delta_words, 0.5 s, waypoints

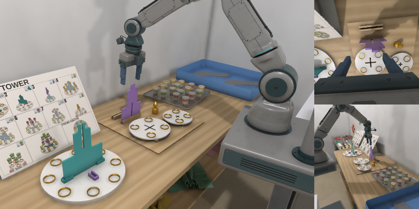R -90 404 1093, -7 100 5, 63 0 77, 80. Camera 630, 3 43 90, 100 -6 0

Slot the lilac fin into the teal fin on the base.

R right 10 down 36 away 28 tipaway 1 tipleft 1
